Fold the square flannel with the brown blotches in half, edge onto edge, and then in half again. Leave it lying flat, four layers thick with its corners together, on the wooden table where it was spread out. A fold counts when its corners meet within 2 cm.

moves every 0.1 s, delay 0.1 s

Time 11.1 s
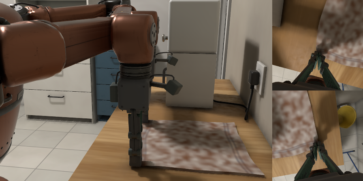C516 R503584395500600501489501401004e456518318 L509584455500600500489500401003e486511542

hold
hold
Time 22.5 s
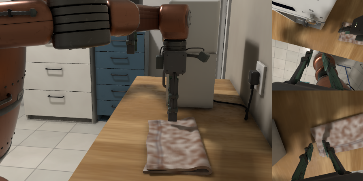C516 R530580453500600500492500400040e478510380 L500537496500600500484500401040e454488571

R499508500
R499508500
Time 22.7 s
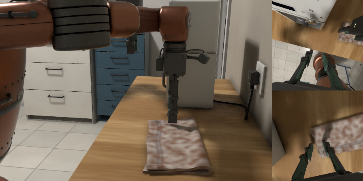C516 R530580453500600500492500400040e478511380 L500537496500600500484500401040e454488571

R500508500
R500508500
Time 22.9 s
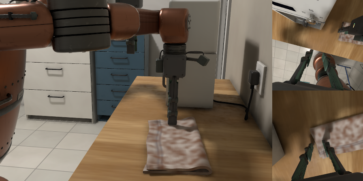C516 R530582453500600500492500400040e478511380 L500537496500600500484500401040e454488571

R500507500
R500508500
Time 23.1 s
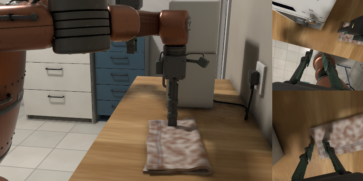C516 R530583453500600500492500400040e478512380 L500537496500600500484500401040e454488571

R500499500
hold
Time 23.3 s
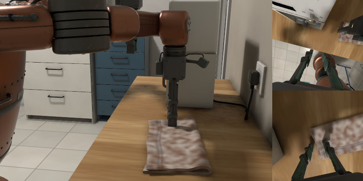C516 R530583453500600500492500400040e478512380 L499537496500600500484500401040e454488571

hold
hold
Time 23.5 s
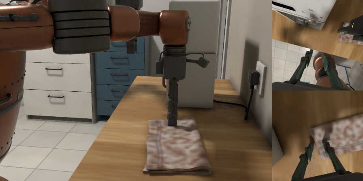C516 R530583453500600499492499400040e478512380 L500537496500600500484500401040e454488571

hold
hold
R500501500
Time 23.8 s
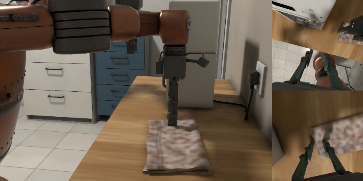C516 R530583453500600500492500400040e478512380 L500537496500600500484500401040e454488571

R499502500
hold
hold
R500502500
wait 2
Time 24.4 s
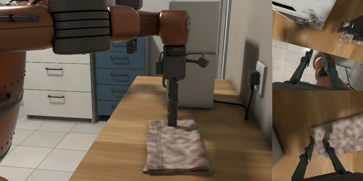C516 R530583453500600500492500400040e478512380 L500537496500600500484500401040e454488571

R500502499500500500460
R499502497
R499502494
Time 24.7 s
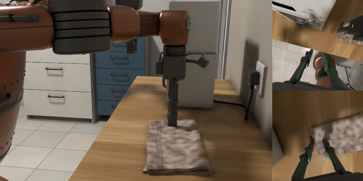C516 R530583453500600500492500400039e478512380 L500537496500600500484500401040e454488571

R499501492
R499501491
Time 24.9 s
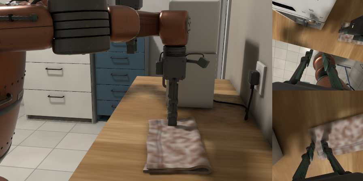C516 R530583453500600499492499400025e478512380 L500537496500600500484500401040e454488571

R499501491
R499502492
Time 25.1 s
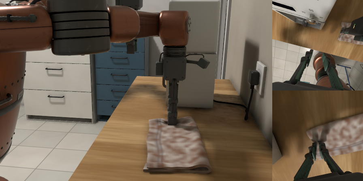C516 R529583452500600499492499400012e478513378 L500537496500600500484500401040e454488571

hold
hold
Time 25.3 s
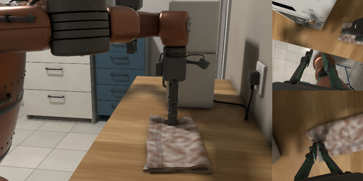C516 R529583450500600500492500400008e478513377 L500537496500600500484500401040e454488571

hold
hold
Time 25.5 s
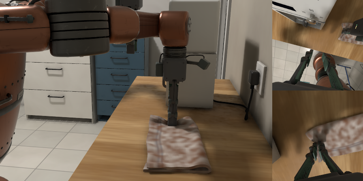C516 R529583450500600500492500400008e478513376 L500537496500600500484500401040e454488571

R499496497
R499489495
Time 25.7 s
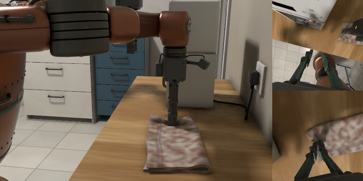C516 R529583450500600500492500400007e478513376 L500537496500600500484500401040e454488571

R499477491
R499465486501500500500
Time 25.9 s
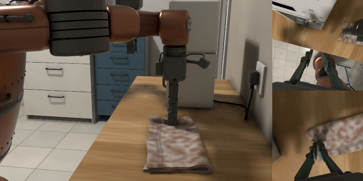C516 R529582449500600500492500400007e478512375 L500537496500600500484500401040e454488571

R499456478502500500500
R498454469503500500500
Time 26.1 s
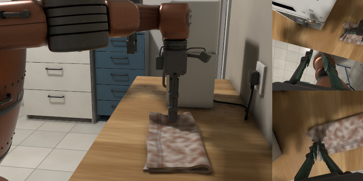C516 R529578447500600500492500400007e478510374 L500537496500600500484500401040e454488571

R497458460505500500500e491479455
R497463454506500500500
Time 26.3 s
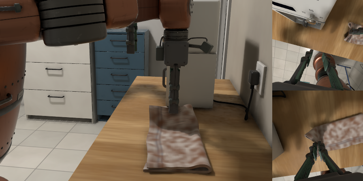C516 R529570442501600502492502400007e477507369 L500537496500600500484500401040e454488571

R496469449507500500500
R496476445508500500500
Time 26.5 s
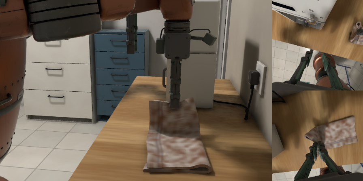C516 R529564435501600505492505400007e475504361 L500537496500600500484500401040e454488571

R496486442508500500500
R496496441508500500500
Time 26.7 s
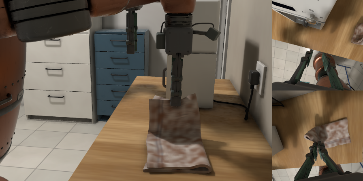C516 R528560426501600510492510401007e473502352 L500537496500600500484500401040e454488571

R496507442508500500500e475510443
R496517444508500500500e473513446
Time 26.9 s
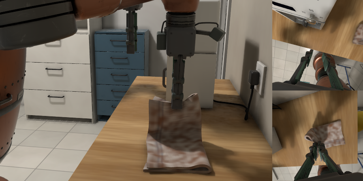C516 R527560417502599514492514401007e469503342 L500537496500600500484500401040e454488571

R496525446508500500500
R496530450508500500500
